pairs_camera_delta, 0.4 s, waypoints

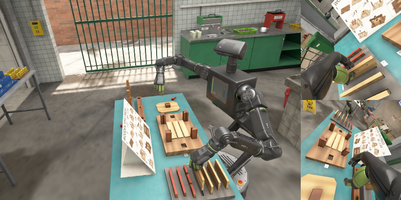R 88 -60 1523, 5 87 49, -15 50 -86, 46, tips 15 16 124, 24 77 125, 6 77 125, -10 40 66, -21 39 59. L 232 334 994, 5 87 49, 99 -11 8, 5, tips 15 -36 124, 24 -56 126, 6 -56 125, -10 -40 61, -21 -40 55. Base. Camera 903, -6 -87 -49

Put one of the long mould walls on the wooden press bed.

R: position x=+0 y=+0 z=+1 grip=+1 thumb thumb_x=+0 thumb_y=+0 thumb_z=+0 index index_x=+0 index_y=+0 index_z=+0 middle middle_x=+0 middle_y=+0 middle_z=+0 ring ring_x=+0 ring_y=+0 ring_z=+0 little little_x=+0 little_y=+0 little_z=+0 | L: position x=-34 y=-90 z=+49 rotation rx=+0.2 ry=+0.2 rz=-0.4 grip=-5 thumb thumb_x=+2 thumb_y=-16 thumb_z=-6 index index_x=-2 index_y=+9 index_z=-4 middle middle_x=+0 middle_y=+8 middle_z=-4 ring ring_x=+0 ring_y=+0 ring_z=-4 little little_x=+0 little_y=+0 little_z=-3 | base forward=+0 left=+0 turn_left=+0.0
